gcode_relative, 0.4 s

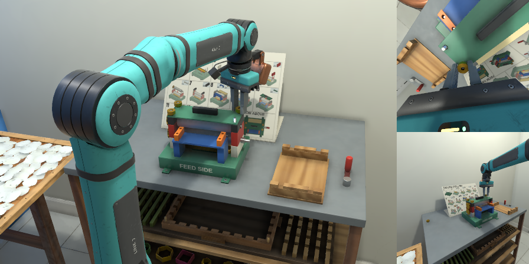R 538 -297 179, 0 0 -100, 75 66 0, 23. Base. Camera -545 -185 737, 86 1 -50, -2 -100 -5

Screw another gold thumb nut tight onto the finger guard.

G91 G1 X-0.5 Y0.2 Z-0.2 A-0.1 B0.0 C-45.4 S13.2
